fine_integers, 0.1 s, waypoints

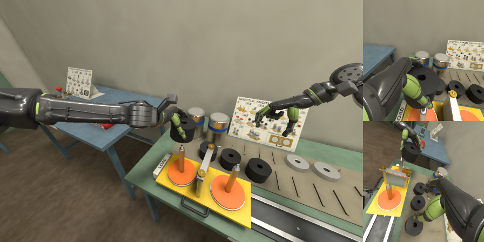R 470 -336 343, -17 16 -97, 64 77 1, 71, tips 16 4 125, 23 89 126, 7 90 126, -10 40 66, -22 39 60. L 529 -18 316, 12 -64 -76, -99 -1 -15, 96, tips 5 15 121, 22 -102 124, 3 -109 123, -17 -104 121, -40 -89 107. Base. Head 0 34. Camera 112 -2 622, 82 0 -57, 0 -100 0
46957,-33597,34321,-9976,-27433,-1295,7091,1553,371,12462,2332,8933,12568,686,8990,12555,-974,3997,6621,-2161,3930,5967,52923,-1835,31569,18226,-18981,8206,9600,529,1487,12085,2203,-10164,12360,285,-10885,12287,-1687,-10416,12053,-4012,-8910,10749,0,0,0,12,5999

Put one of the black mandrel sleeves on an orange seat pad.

46929,-33613,34350,-9980,-27437,-1292,7083,1559,281,12455,2328,8917,12569,679,9091,12548,-979,3994,6598,-2125,3935,5907,50549,-1463,32945,17820,-19284,8090,9008,380,310,12454,2172,-10001,12399,362,-10265,12335,-1530,-9813,12151,-3635,-8448,10877,9,-26,5,188,6018
